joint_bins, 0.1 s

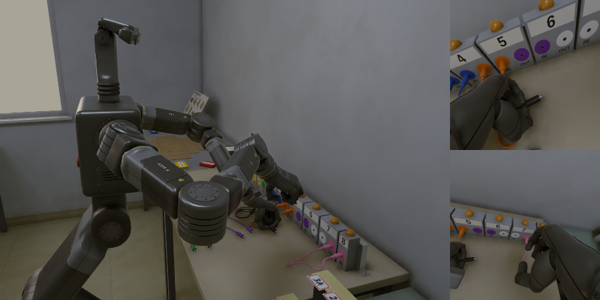R joints 65 68 -63 124 51 -72 83, 465 -258 192, 11 30 -95, 94 -34 0, 12, tips 17 28 106, 18 66 108, 6 43 74, -10 40 66, -21 39 59. L joints 79 2 -115 80 36 -58 121, 509 -95 -6, 5 -27 -96, -99 -17 0, 0, tips 18 -37 104, 19 -55 106, 6 -44 67, -10 -40 59, -21 -40 54. Torso joints 314. Base. Camera -9 -1104 652, 31 90 -30, 95 -32 1

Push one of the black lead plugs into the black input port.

128 128 128 128 128 128 128 32 128 128 128 128 128 128 128 128 128 128 128 128 128 128 128 129 128 128 129 129 128 128 0 128 127 128 128 129 128 128 128 127 128 128 128 128 127 127 128 128 128 128
